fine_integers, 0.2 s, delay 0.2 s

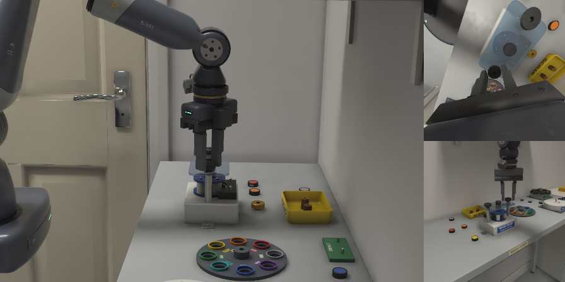R 513 5 976, -1 0 -100, 70 71 -1, 33. Camera 499 -1178 1340, 2 96 -26, 100 -1 1
51301,512,97639,-11892,-28964,104,3253

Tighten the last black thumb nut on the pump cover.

51356,494,97636,-10506,-29474,121,2353
